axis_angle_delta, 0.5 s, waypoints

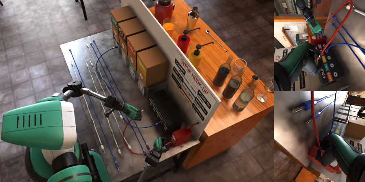R 627 -157 848, 84 -10 -53, 1 98 -18, 0, tips 18 36 106, 19 57 108, 7 43 74, -10 40 66, -21 39 59. L 542 71 946, 75 14 -65, -19 98 -1, 2, tips 17 -35 106, 18 -59 108, 7 -45 62, -10 -43 56, -22 -42 50. Base. Camera 251 -525 2192, 23 51 -83, 91 -42 0

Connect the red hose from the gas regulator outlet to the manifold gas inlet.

right position: 0.3 0.1 0.2; thumb: 0.3 2.1 -1.4; index: 0.5 -2.3 -1.6; middle: 0.0 0.0 -0.6; ring: 0.0 0.0 -0.6; little: 0.1 0.0 -0.4
left position: 0.0 0.0 0.0; gripper: 0.0; thumb: 0.1 -1.1 -0.6; index: 0.2 1.0 -0.5; middle: 0.0 0.0 0.0; ring: 0.0 0.0 0.0; little: 0.0 0.0 0.0
base: 0.0 0.0 0.0
